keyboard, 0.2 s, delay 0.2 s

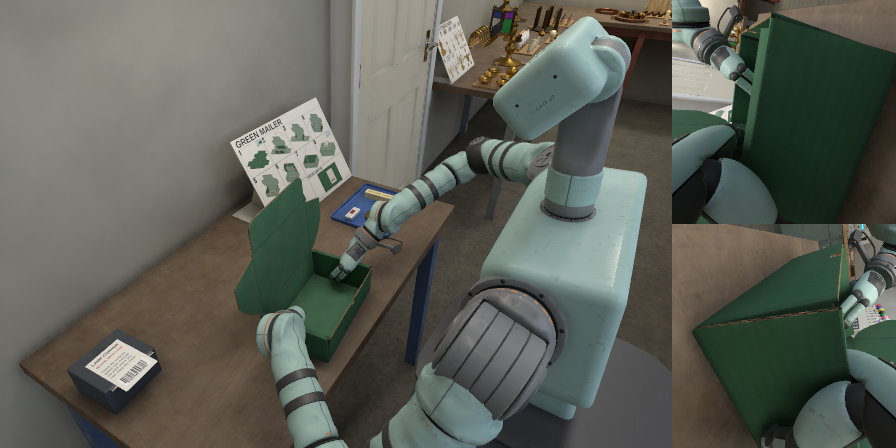R 2 782 856, -47 85 23, -51 -5 -86, 3, tips 10 26 104, 17 40 103, 4 42 104. L -115 765 662, -42 84 33, -47 10 -87, 45, tips 13 -8 105, 17 -68 105, 3 -65 104. Base. Camera 804, 0 58 81, 100 0 0

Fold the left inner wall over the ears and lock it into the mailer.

R> x3 L> a2 s3 x17 thumb 0 -5 -1 index 0 5 -1 middle 0 4 -1
